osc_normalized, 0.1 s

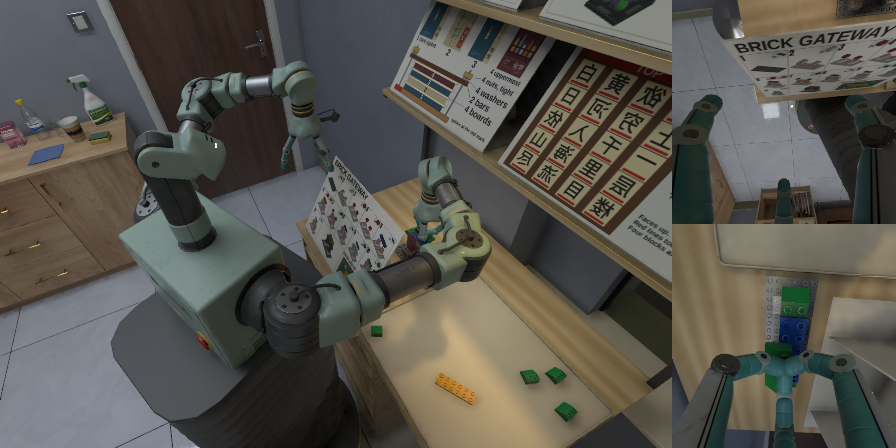R 592 -173 130, 0 0 -100, -64 77 0, 0, tips 0 -5 131, 6 4 131, -6 4 131. L 482 182 336, 0 0 -100, 0 -100 0, 142, tips 0 82 147, 71 -41 147, -71 -41 147. Base. Camera -127 -508 944, 51 51 -70, 65 -76 -8

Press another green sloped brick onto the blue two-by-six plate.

[-0.014, -0.030, 0.023, 0.001, 0.000, 0.013, 0.90, 0.000, -0.058, 0.028, 0.062, 0.037, 0.040, -0.063, 0.036, 0.040, 0.004, 0.001, -0.002, 0.000, 0.000, 0.000, -1.00, 0.000, 0.000, 0.000, 0.000, 0.000, 0.000, 0.000, 0.000, 0.000, 0.000, 0.000, 0.000]
